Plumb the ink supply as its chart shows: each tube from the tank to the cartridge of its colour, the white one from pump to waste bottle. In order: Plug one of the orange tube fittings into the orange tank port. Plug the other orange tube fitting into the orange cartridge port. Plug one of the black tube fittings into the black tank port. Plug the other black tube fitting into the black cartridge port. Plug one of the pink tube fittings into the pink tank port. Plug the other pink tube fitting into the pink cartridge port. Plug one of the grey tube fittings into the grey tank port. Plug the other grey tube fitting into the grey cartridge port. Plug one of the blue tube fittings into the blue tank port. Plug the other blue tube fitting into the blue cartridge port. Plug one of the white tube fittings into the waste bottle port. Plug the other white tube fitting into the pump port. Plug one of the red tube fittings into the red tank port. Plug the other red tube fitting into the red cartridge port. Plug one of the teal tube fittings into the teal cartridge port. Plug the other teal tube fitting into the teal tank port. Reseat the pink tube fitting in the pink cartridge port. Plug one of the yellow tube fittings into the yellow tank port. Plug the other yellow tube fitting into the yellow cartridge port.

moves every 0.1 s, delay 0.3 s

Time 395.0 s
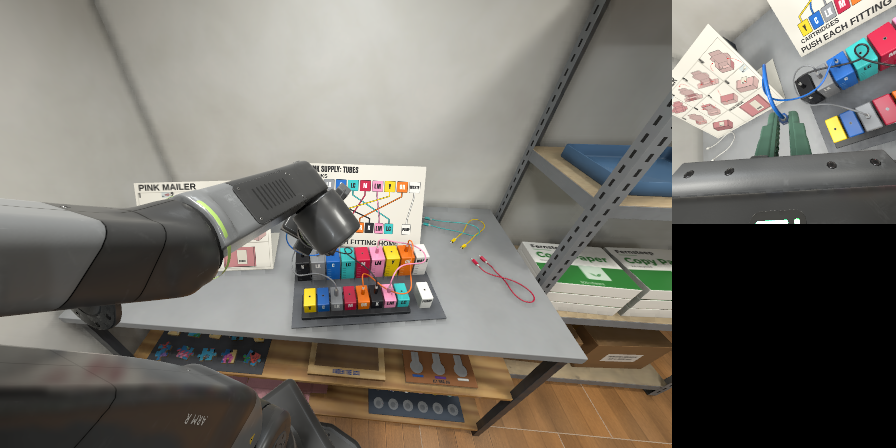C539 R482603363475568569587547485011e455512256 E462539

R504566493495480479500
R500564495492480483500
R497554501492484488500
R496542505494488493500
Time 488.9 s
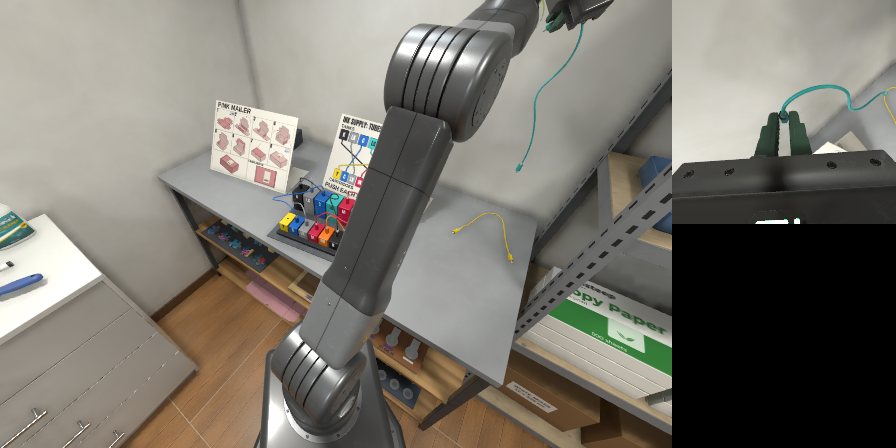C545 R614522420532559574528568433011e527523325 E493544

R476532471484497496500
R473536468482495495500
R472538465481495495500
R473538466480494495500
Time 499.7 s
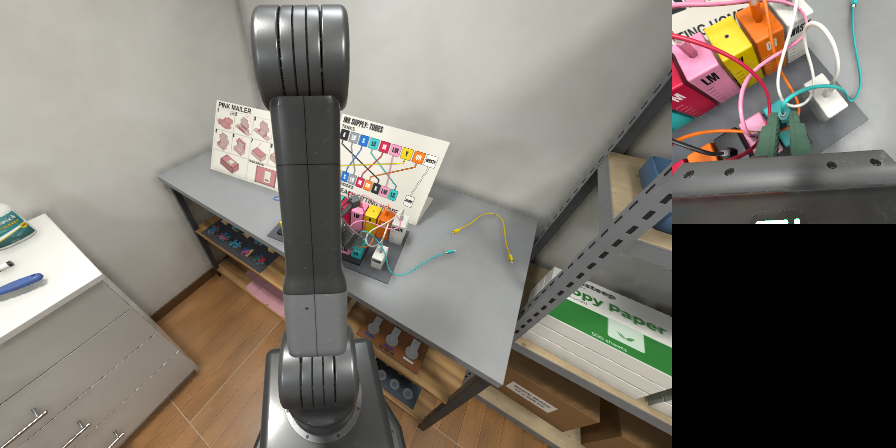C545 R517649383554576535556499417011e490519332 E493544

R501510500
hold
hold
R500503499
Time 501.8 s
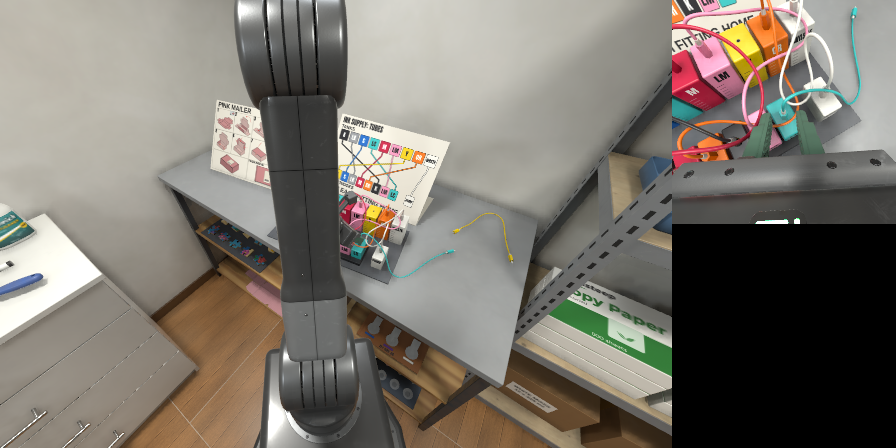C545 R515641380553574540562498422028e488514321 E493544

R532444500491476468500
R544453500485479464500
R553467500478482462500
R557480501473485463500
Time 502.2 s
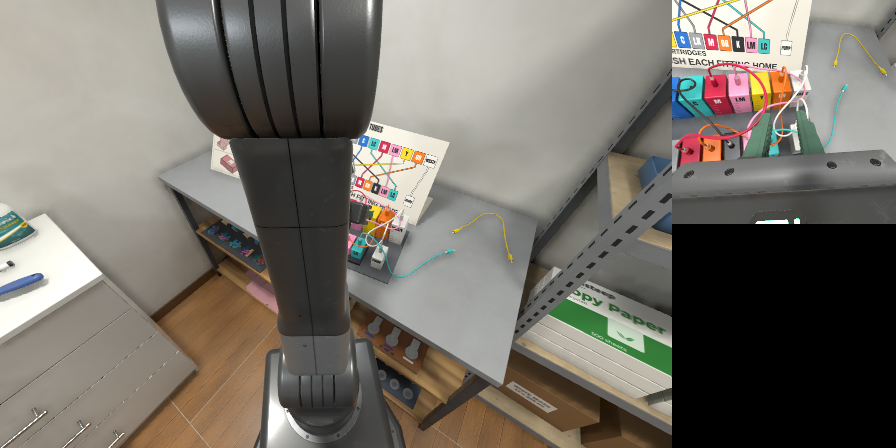C545 R520615379554560559582476449028e491508290 E493544

R558493501468486465500
R558504501465486467500
R555515500462485470500
R550525500460484474500
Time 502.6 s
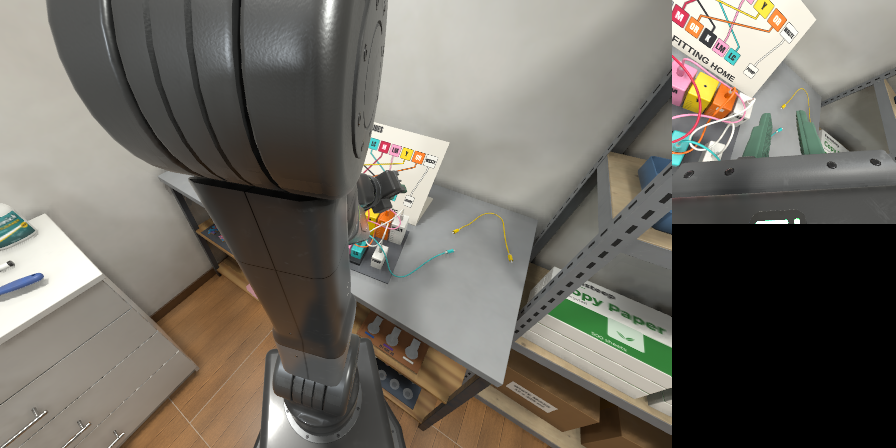C545 R541600379565547559566426487028e490508282 E493544

R541535501459482478500
R534544501458480481500
R525552500458477484500
R518557499459475487500
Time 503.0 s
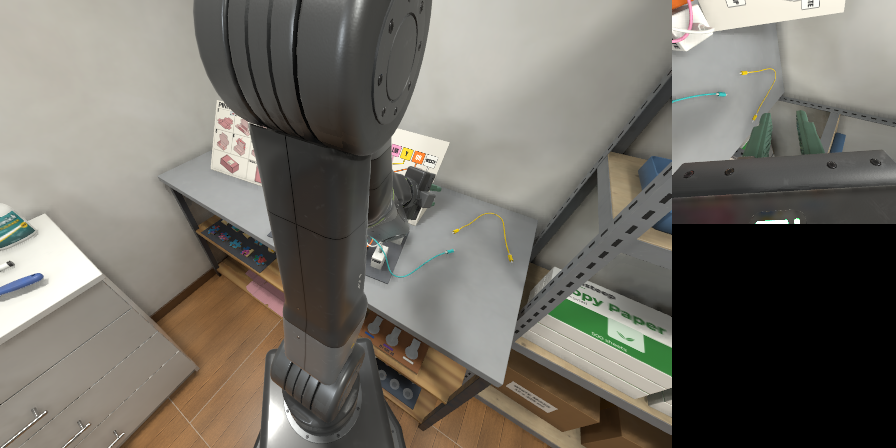C545 R566606378573548548520417552028e501509299 E493544

R514561500462474489500
R513562501465474492500
R512555501472479495500
R510545501480485497500
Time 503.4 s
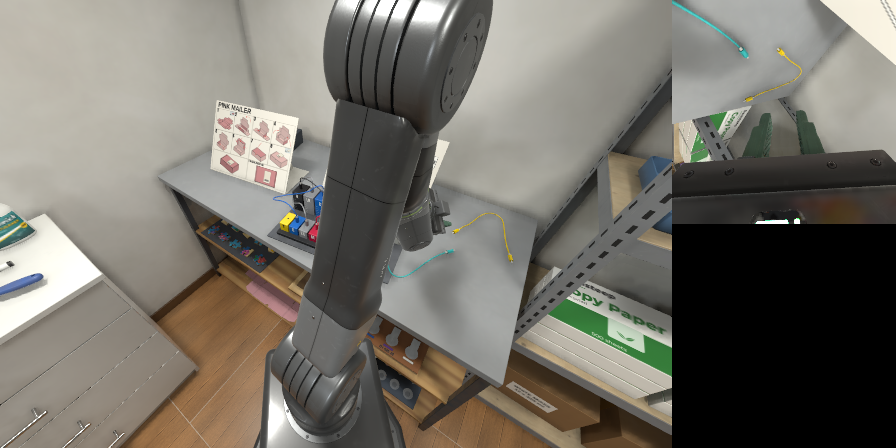C545 R576629378570559540480462590028e519516316 E493544

R506531501489491499500
R504518502495496500500
R502507500
hold
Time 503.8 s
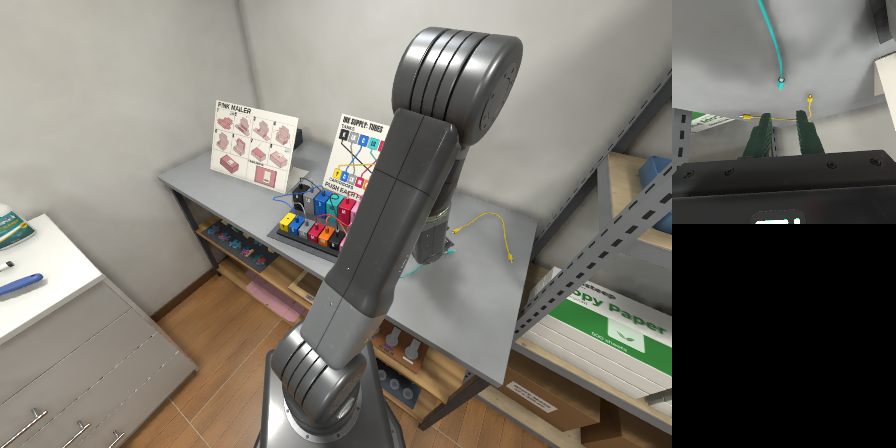C545 R581649379564569535455496589028e531524325 E493544

hold
R499499500
hold
R502502501
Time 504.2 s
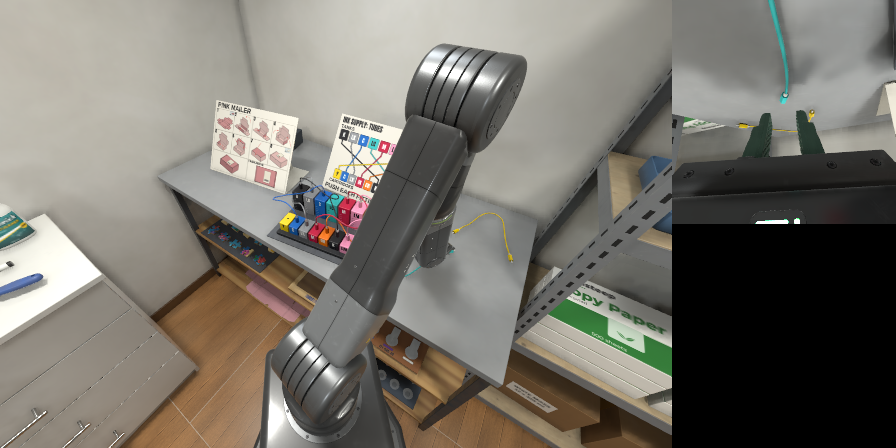C545 R582654379562570534452500588028e535528328 E493544

R505506503
R510512506
R514517508
R517520510
R516519510
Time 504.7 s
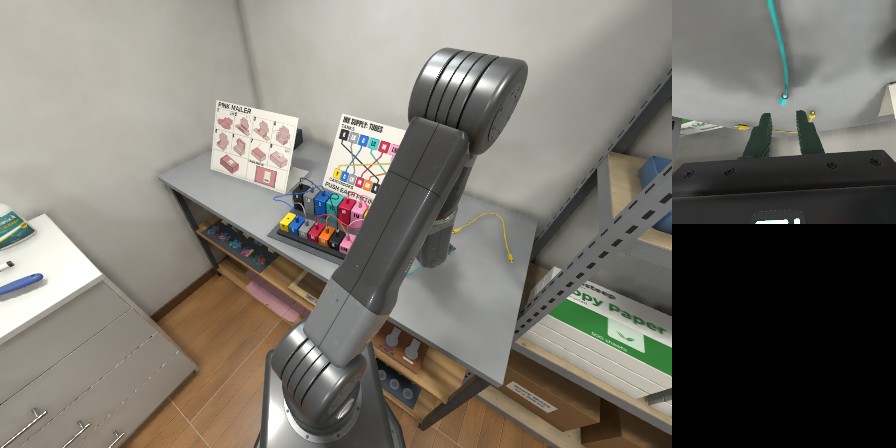C545 R584656380562570534452500588028e536529329 E493544

R511514507
R506508504
R503503501
hold
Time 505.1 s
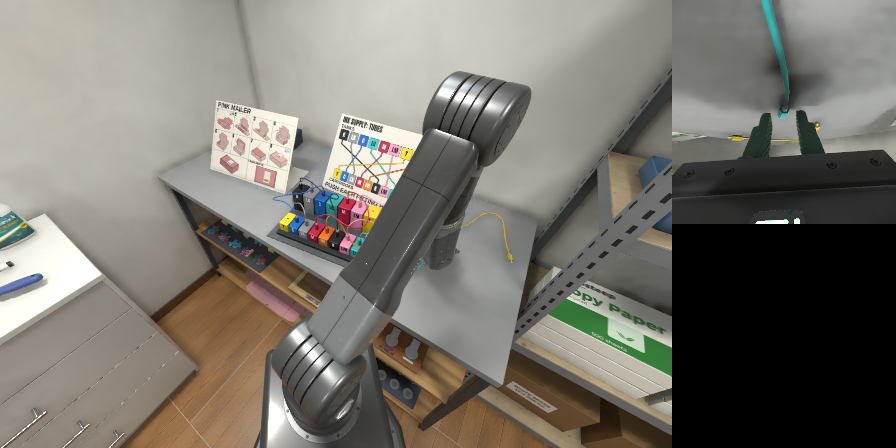C545 R592665385562570534452500588028e545537335 E493544

hold
R499500499500499500472
hold
hold
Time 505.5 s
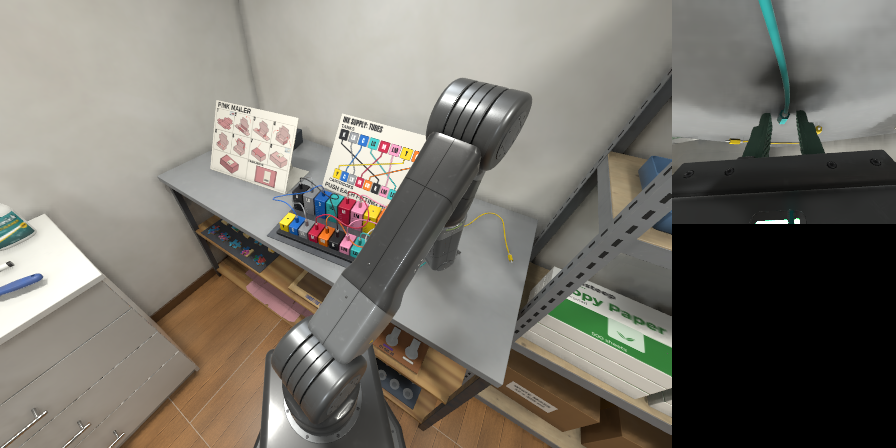C545 R593666385562570534452500588028e546538336 E493544

hold
hold
hold
hold
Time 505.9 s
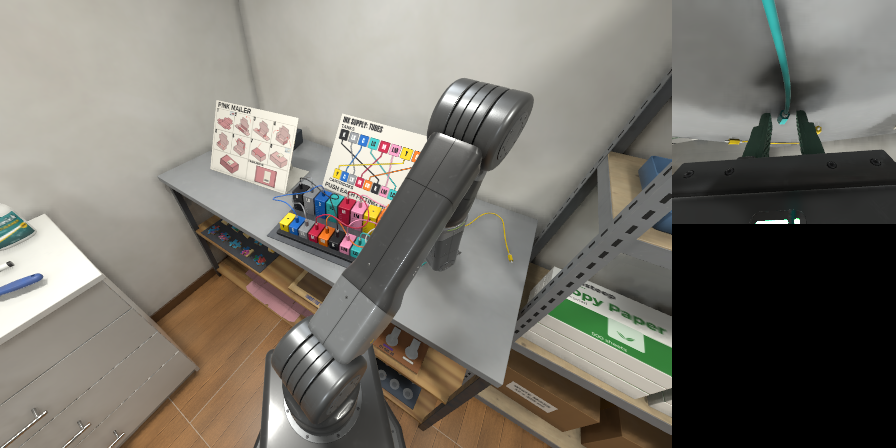C545 R593666385562570535451500587021e546538335 E493544

hold
R499493500
R499485500
R497472500502501498500
R495461501503503496500
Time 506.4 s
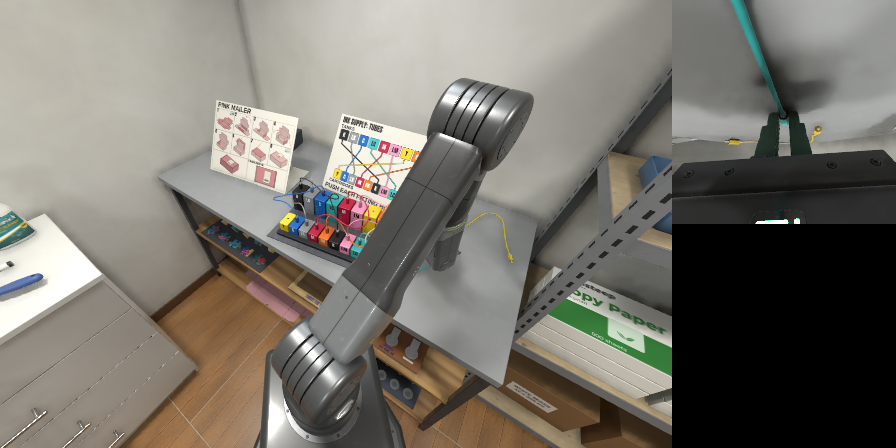C545 R593666385562570535451500587011e546538335 E493544

R492447503504504492500
R490439504505506490500
R489435504505508488500
R488434505505509488500
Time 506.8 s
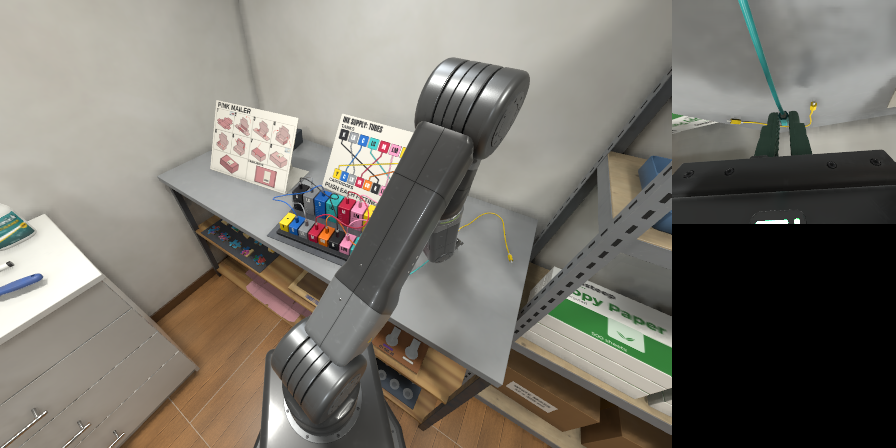C545 R591650386567565535454500589011e535529330 E493544

R484435507505511489500
R480437509505512492500
R471444514504511496500
R462452518502510500500
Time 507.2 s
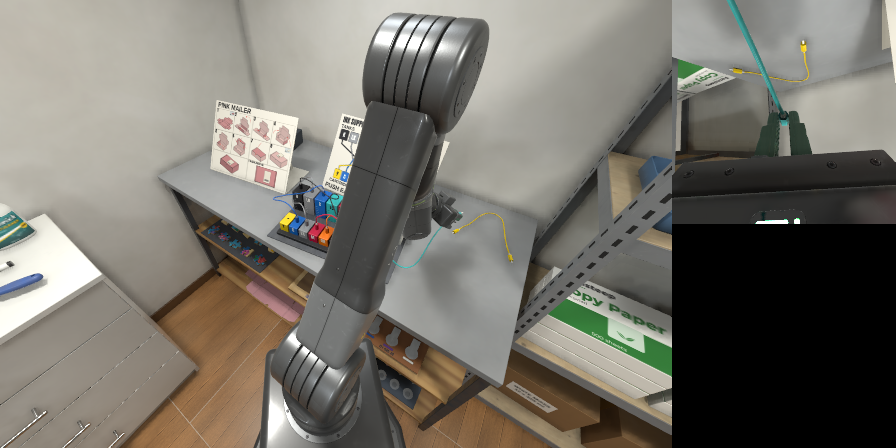C545 R586622389581551530466499594011e516518323 E493544

R452466523500510506500
R445479526498509512500
R441491529496509519500
R441497529495508524500
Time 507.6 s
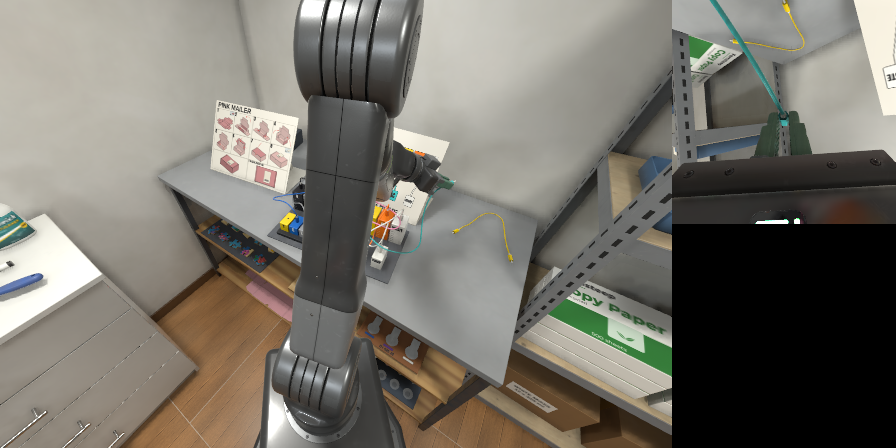C545 R571602396584550519480496598011e500514319 E493544

R443501529495506529500
R445501527496504532500
R449501525496501533500
R452500524496498533500
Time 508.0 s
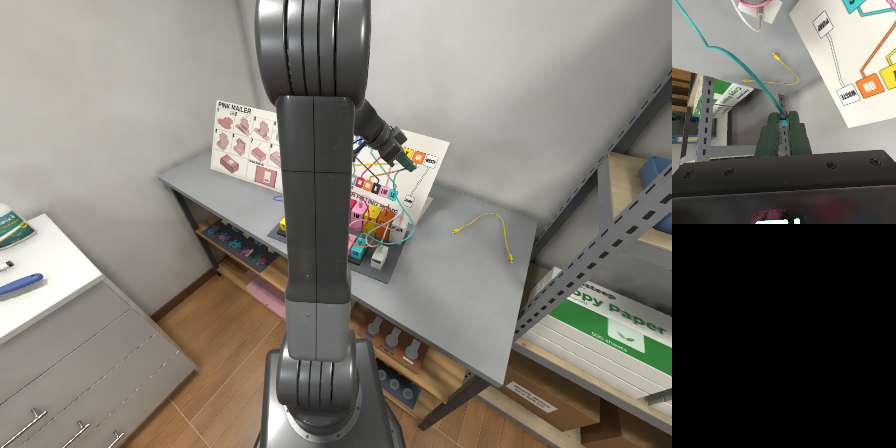C545 R549599407569572508491498600011e494515322 E493544

R453502524497495533500
R455505523497493533500
R458513522496491533500
R462522520495490532500
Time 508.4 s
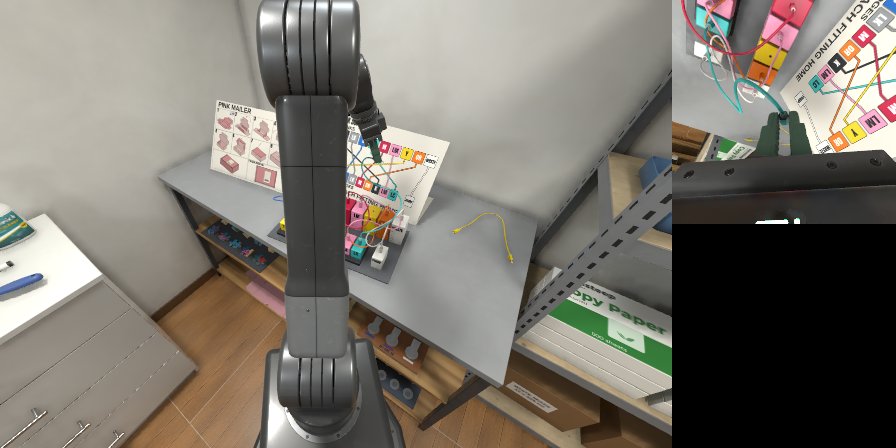C545 R527600418529596503491499600011e492517329 E493544

R471535516493491532500
R481545511491493531500
R492554505491496531500
R497556500491498530500
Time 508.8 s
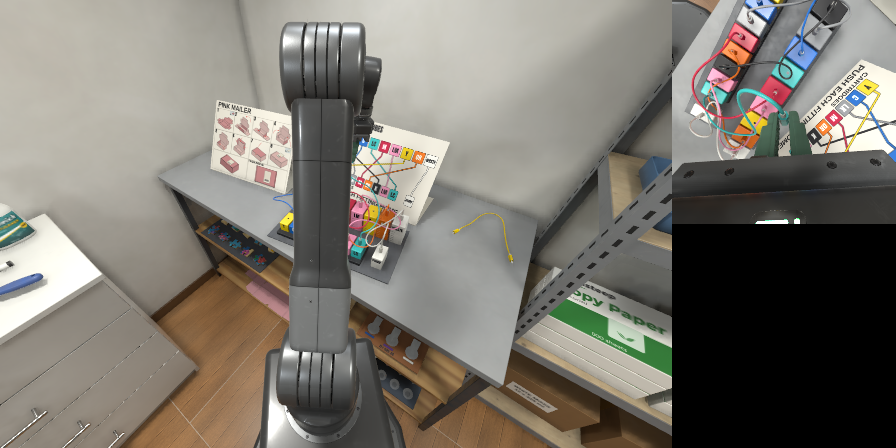C545 R509607427482598497478499597011e495523340 E493544

R497551497492499525500
R493542496494499519500
R489525494497499510500
R489511494498500504500
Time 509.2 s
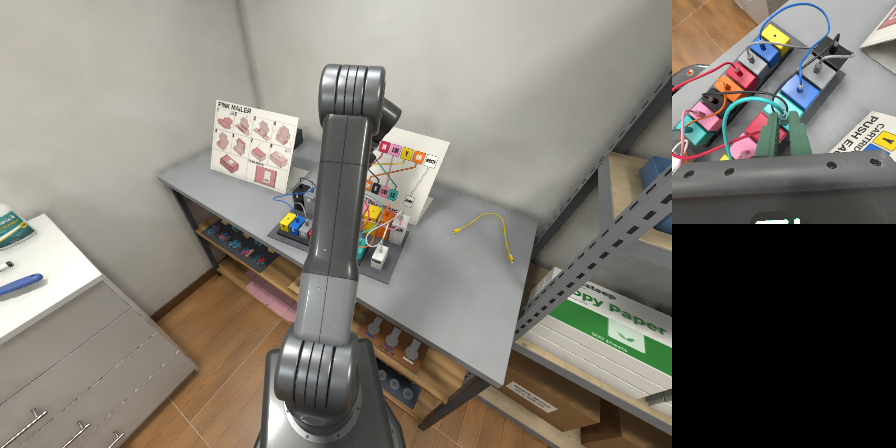C545 R504629429443580483471499596011e505538358 E493544

R493503496
R498501498
R500500499
hold
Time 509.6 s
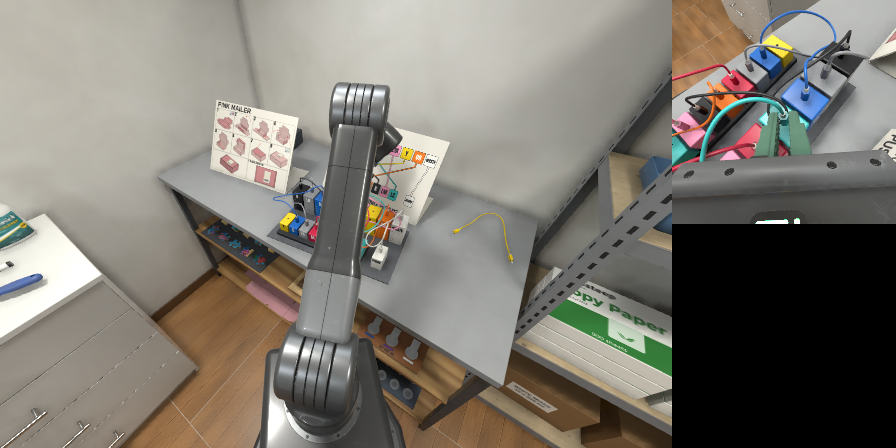C545 R500638428432571479470500595011e510547365 E493544

hold
R499497498499500503500
R498495497499499505500
R498497496499500504500
R497499496
hold
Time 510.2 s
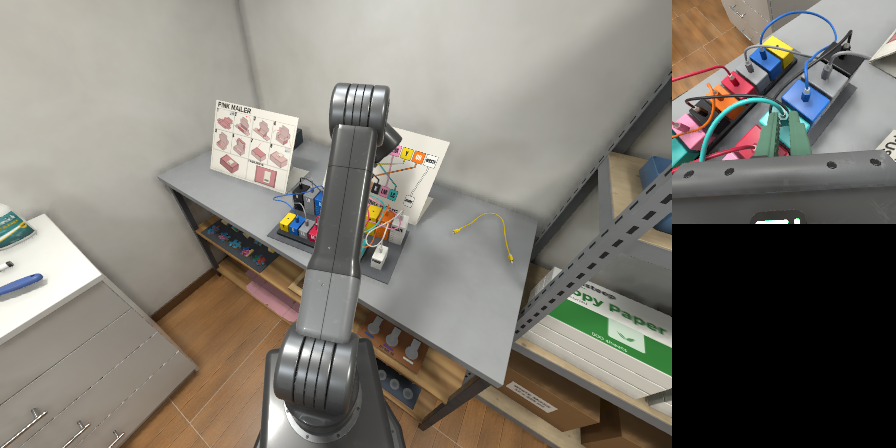C545 R500638427431569478470500595011e510548366 E493544

hold
hold
R501502500500500498500
R502505500501500497500
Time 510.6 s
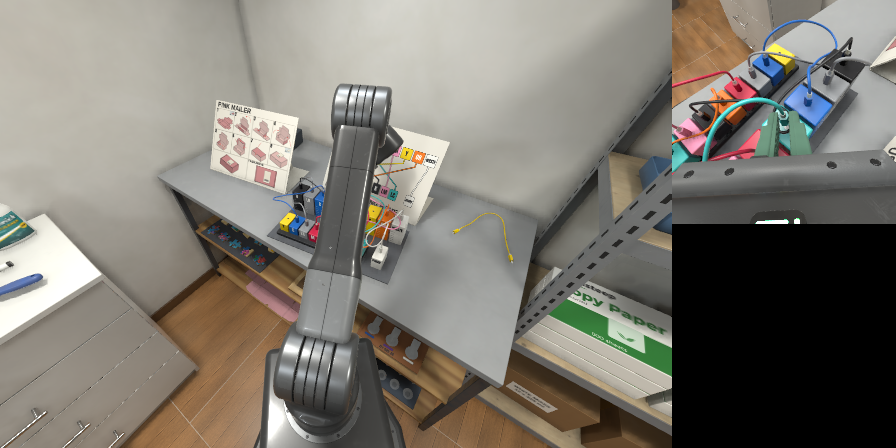C545 R499637426429567478470500595011e510548366 E493544

R501507500
R500508500
R500509500
R500512499
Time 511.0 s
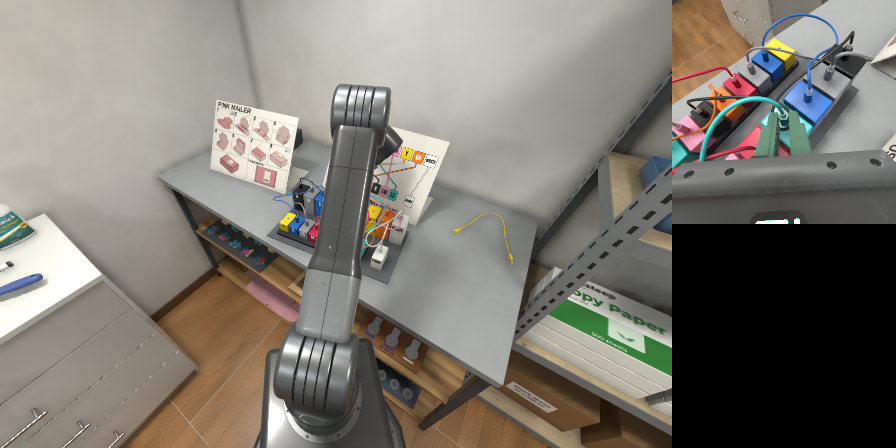C545 R500639427431569478470500595011e510548366 E493544

R499514499
R499516499
hold
R499514499
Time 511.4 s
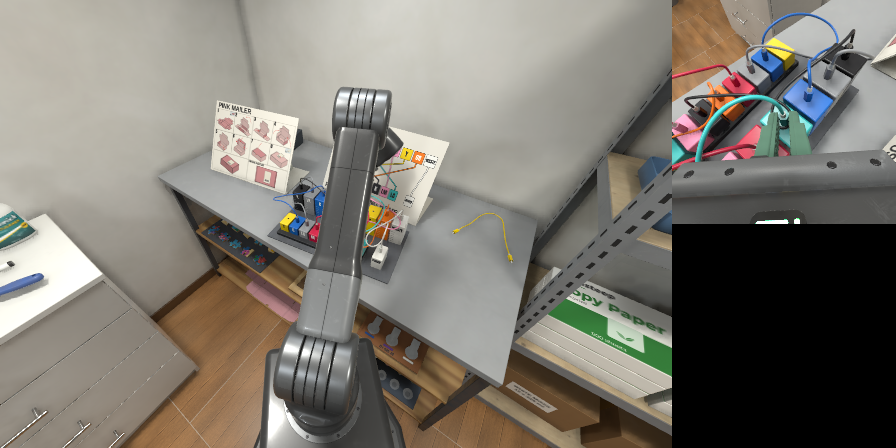C545 R500640428429567478470499595011e511549368 E493544

R499510499
R499507499
R499506499
hold
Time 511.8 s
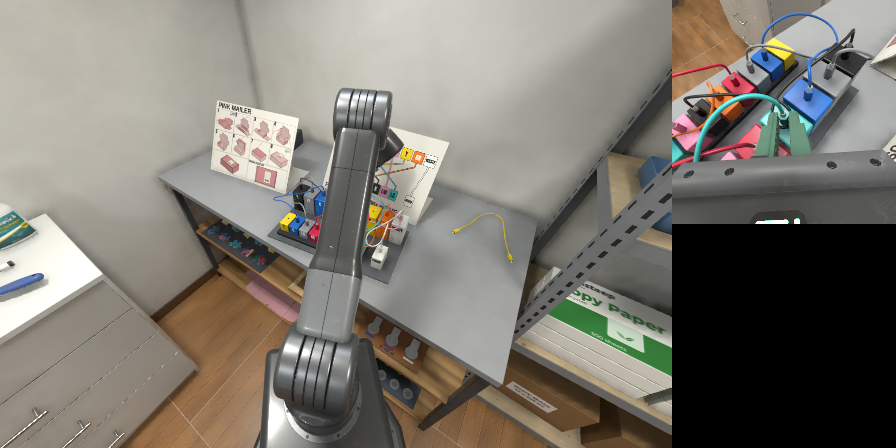C545 R500640428429567478470499595011e511550368 E493544

hold
R499502499
R499498499
R499495499
R499491499
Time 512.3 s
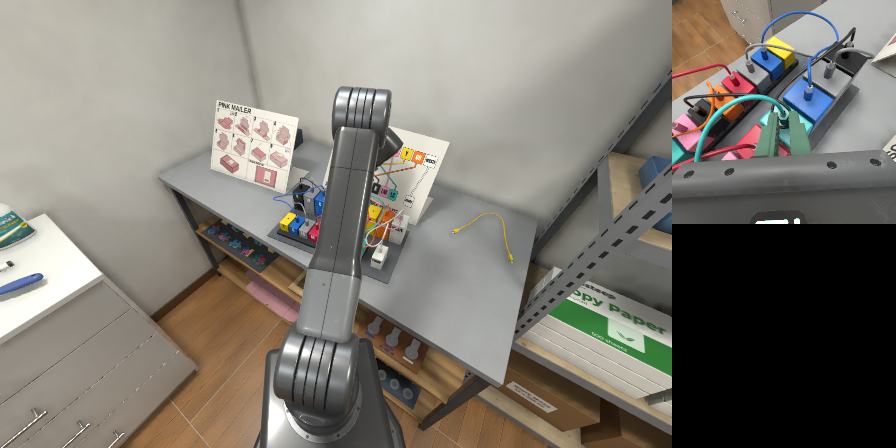C545 R500640427430568478470500595011e511549367 E493544

hold
R500497499
hold
hold
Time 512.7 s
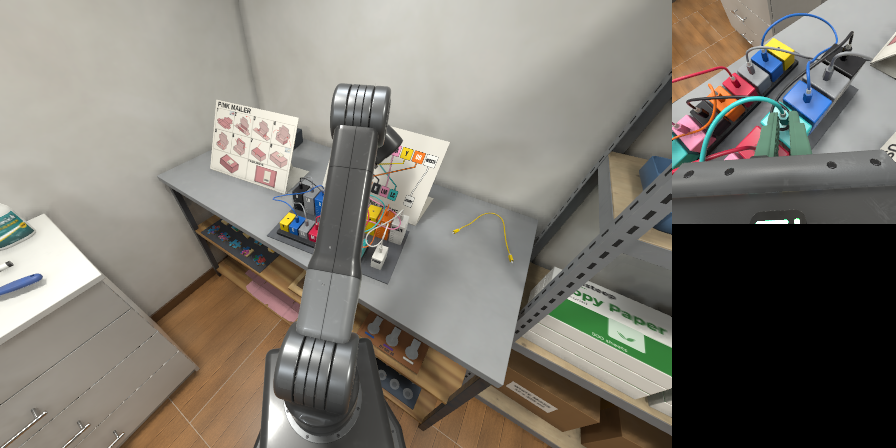C545 R500638427431569479470500595011e510547366 E493544

R499503499497500510500
R500506499495500519500
R501505500496500516500
R498501498
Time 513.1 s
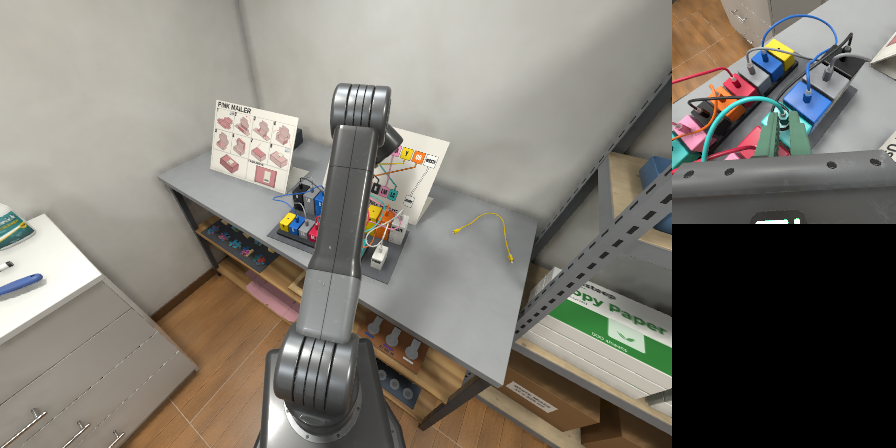C545 R500638427430568478470500595011e510547366 E493544

R486499494
R479500491
R489499487
R506499485
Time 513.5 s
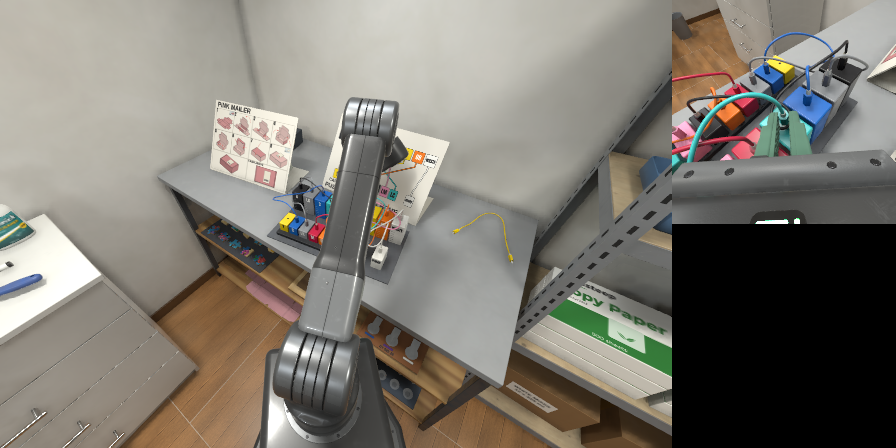C545 R499640427419553476470499596011e515555370 E493544

R515499495
R516499507
R513500510
R509500507
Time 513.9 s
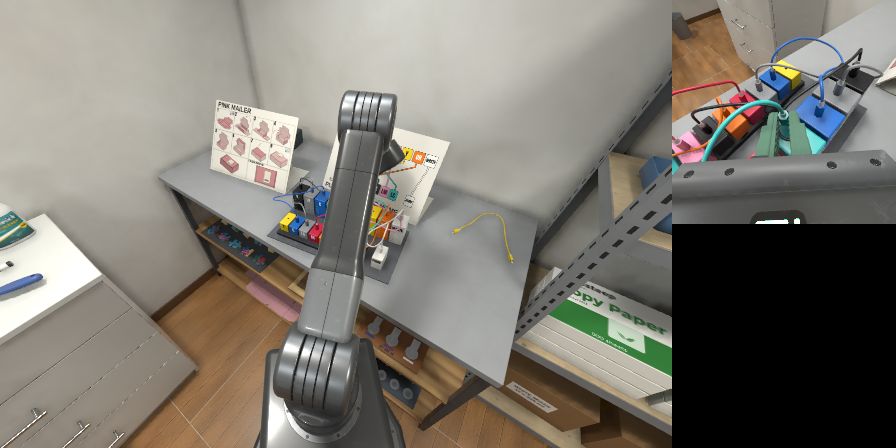C545 R497640422419553476470498596011e514551368 E493544

R504499506
R501499507500500500500
R497500507
R494499506
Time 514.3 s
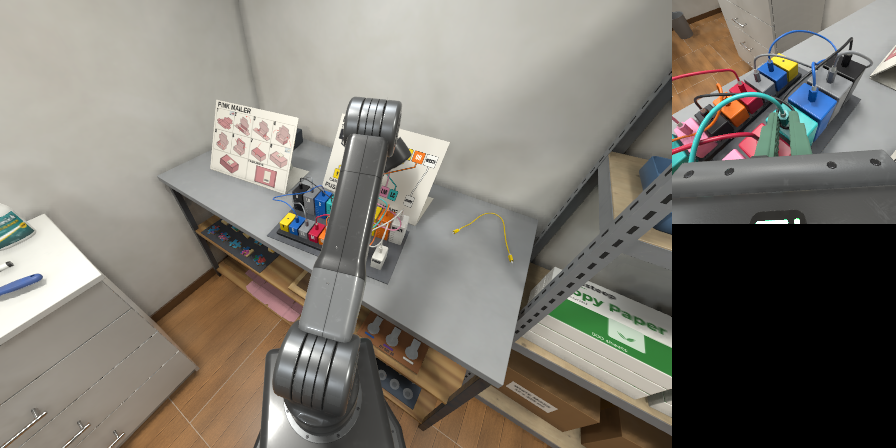C545 R502640426419553475470499595011e516555369 E493544

R492499503
R491499501
R491499497
R491499494
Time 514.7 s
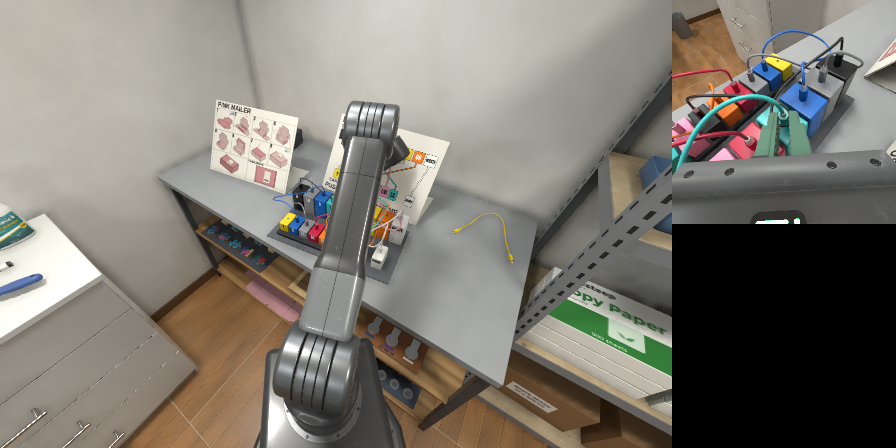C545 R501640429419553475470499595011e516557371 E493544

R487499490
R486499488
R501500494
R517499502
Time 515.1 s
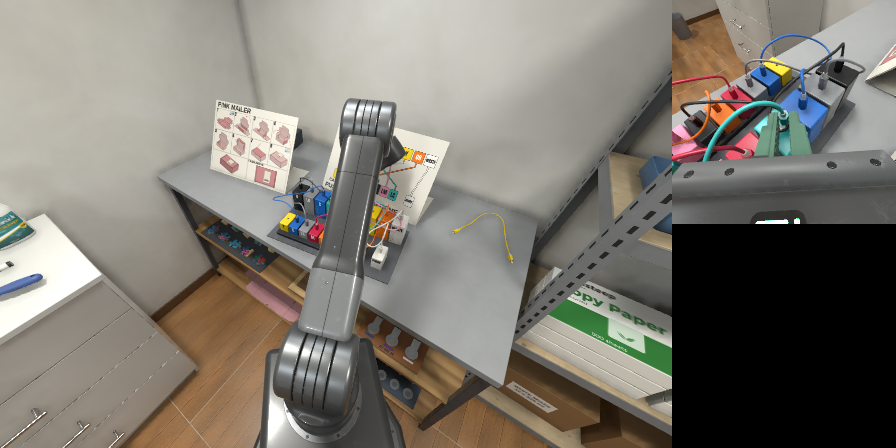C545 R497640428419553475470499595011e514556371 E493544

R517498504
R506497501
hold
hold
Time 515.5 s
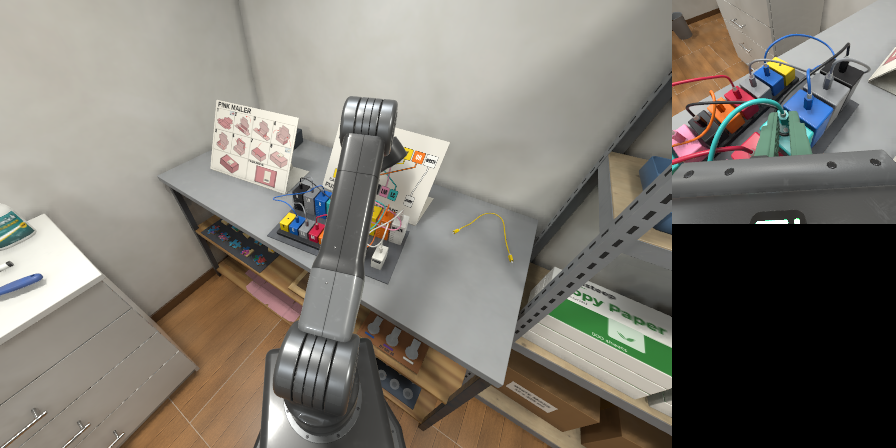C545 R500640427419553475470499595011e515554370 E493544

R499499499
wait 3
R499499499
hold
hold
R499499498501500496500
R499500498502500492500
R498499499503500490500
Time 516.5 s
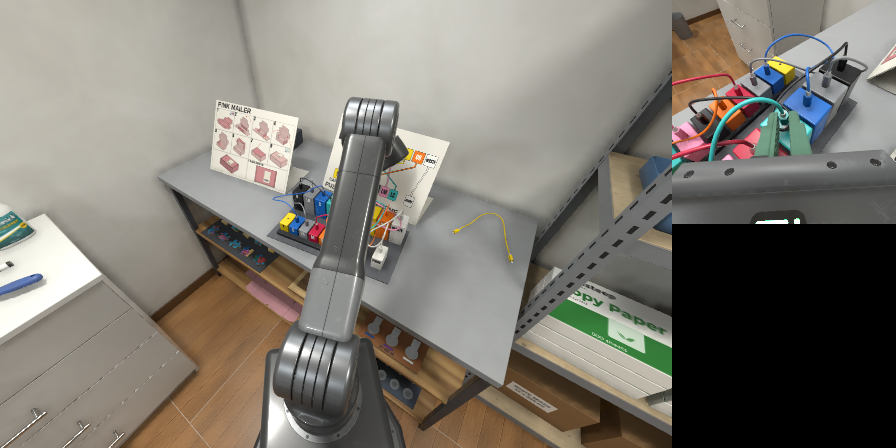C545 R500639427419553475470499595011e515555370 E493544

R499500500503500491500
R500504499502500494500
R500507499
R499508499
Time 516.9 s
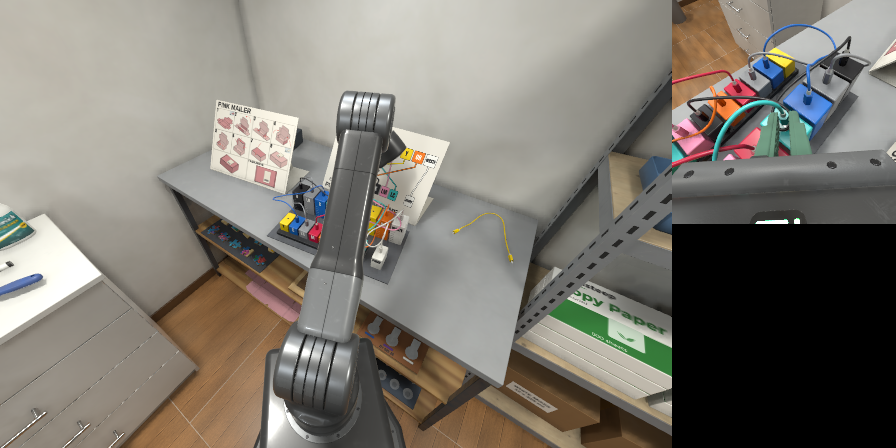C545 R500639427426563477470499595011e512550368 E493544

R499510498
R499511498
R499510498
R500507498
